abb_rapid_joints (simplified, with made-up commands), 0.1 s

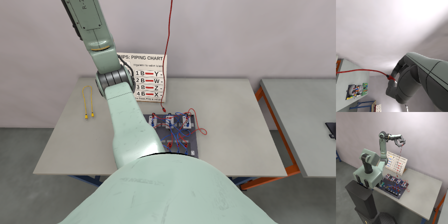R joints -25 72 104 -96 -102 -47, 557 -46 715, -22 -82 -53, 80 -46 38, 2, tips 22 40 129, 25 68 131, 8 54 75, -14 52 67. Torso joints 703. Base. Head 0 56. Camera 101 0 811, 56 0 -83, 0 -100 0
MoveAbsJ [-24.6,71.7,104.5,-95.8,-101.6,-46.9], v10, fine, tool0;
g_MoveTo 1.5;
Set_thumb [22.4,40.4,129.3];
Set_index [24.6,67.7,130.7];
Set_middle [8.0,54.5,75.1];
Set_ring [-13.5,51.7,67.2];
Set_torso [703.1];
Set_base [0.0,0.0,0.0];
Set_head [0.1,56.0];

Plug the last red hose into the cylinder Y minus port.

MoveAbsJ [-24.7,76.0,101.1,-95.9,-101.4,-47.8], v200, fine, tool0;
g_MoveTo 0.0;
Set_thumb [23.2,44.5,127.5];
Set_index [25.6,62.7,127.7];
Set_middle [8.0,54.5,75.0];
Set_ring [-13.5,51.7,67.1];
Set_base [0.2,0.0,0.0];
